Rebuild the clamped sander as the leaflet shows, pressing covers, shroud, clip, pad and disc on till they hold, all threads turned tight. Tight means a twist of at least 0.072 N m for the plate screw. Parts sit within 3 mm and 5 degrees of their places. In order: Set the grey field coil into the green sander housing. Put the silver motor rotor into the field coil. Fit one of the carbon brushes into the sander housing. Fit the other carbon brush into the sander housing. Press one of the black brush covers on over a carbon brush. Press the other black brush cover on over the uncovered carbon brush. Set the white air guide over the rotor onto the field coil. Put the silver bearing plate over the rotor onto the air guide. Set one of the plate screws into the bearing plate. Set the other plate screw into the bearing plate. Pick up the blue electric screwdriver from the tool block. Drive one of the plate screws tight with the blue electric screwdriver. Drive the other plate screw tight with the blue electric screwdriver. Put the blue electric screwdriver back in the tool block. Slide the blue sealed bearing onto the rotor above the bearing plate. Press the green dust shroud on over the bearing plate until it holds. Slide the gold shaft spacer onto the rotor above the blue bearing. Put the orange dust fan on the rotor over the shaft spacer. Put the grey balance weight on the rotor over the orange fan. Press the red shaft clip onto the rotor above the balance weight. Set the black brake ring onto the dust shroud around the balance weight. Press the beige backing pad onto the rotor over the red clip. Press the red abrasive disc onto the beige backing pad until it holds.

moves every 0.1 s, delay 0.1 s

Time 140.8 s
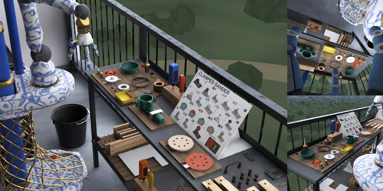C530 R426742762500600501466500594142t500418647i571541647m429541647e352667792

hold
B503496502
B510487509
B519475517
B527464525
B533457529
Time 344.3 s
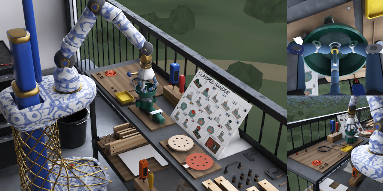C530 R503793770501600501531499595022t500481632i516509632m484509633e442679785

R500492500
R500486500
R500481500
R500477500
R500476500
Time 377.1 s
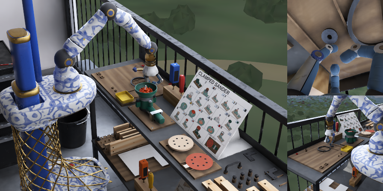C530 R509815823499600501552500585011t500499648i517510608m483509609e454696810

R510501505
R510501505
R508501504
hold
R502499500
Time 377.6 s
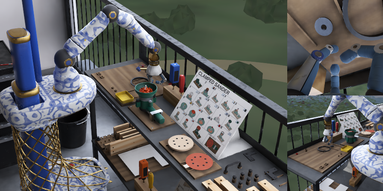C530 R514816825499600501552500585010t500500647i517510608m483509609e456699811

hold
hold
R500492500
R499484500
R499481500
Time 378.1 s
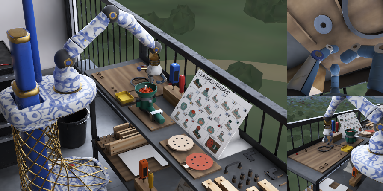C530 R515815825499600501552500585010t500500647i517510608m483509609e456699811

R500484500
R501490500
hold
hold
hold
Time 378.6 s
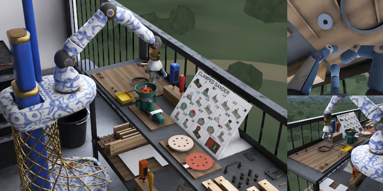C530 R515808825499600501552500585010t500500647i517510608m483509609e453696810

Rt500496502i500500504m499501504
Rt500479507i508505521m492505521
Rt500448508i529517537m471517537
Rt500430500i543525534m457525533
Ri545526517m455526516
hold
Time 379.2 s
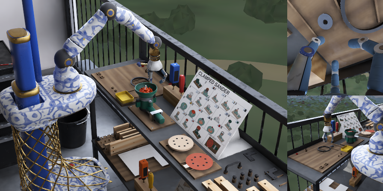C530 R515808825499600501552500585080t500452655i541524644m459524644e453696810

Rt500485494
Ri505503499m495503499
hold
R497500499500497500500t500504500i495497500m505497500
R493501497500492500500t500511500i490494500m511494500
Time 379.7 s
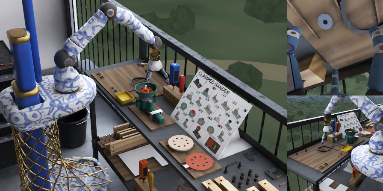C530 R515808825499600501552500585142t500418646i571541647m429541646e453696810

R490502496500486500500t500513500i491494500m510494500
R488502495500483500500t500510499i491495499m509495499
R487503494501482500500t500507500i491495500m510494500
R486503494501482500500t500505500i491495500m510494500
R486502494500481500500t500505500i490494500m511494500
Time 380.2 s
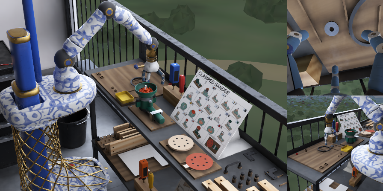C530 R510809823499600501530499595116t500433646i557533647m444532646e452693807

R486502495500481501500t500506500i490494500m510494500
R488502494500484501500t500507500i490494500m510494500
R490503495500487500500t500508500i490494500m510494498
R494501497500491500500t500509500i490494496m510494494
Rt500509500i490494492m510494490
